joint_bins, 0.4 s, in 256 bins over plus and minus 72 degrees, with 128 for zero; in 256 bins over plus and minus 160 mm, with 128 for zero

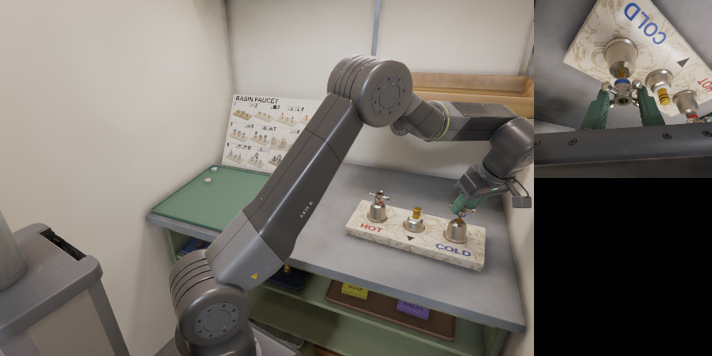R joints 31 51 50 24 76 -86, 642 -314 126, 26 31 -91, -76 65 0, 35. Torso joints 438. Camera -201 -345 609, 70 53 -47, 58 -81 -6

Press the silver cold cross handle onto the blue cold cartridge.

128 128 129 128 127 127 47 128
